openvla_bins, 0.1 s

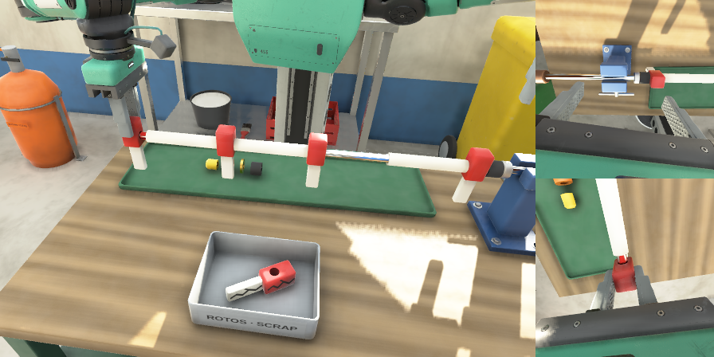R -238 -93 600, -3 79 61, -12 60 -79, 27. L 413 -104 460, -3 78 62, -96 -20 21, 110. Camera 454, 3 -79 -62

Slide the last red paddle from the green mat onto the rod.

136 129 127 128 128 128 1 128 128 128 128 128 128 255
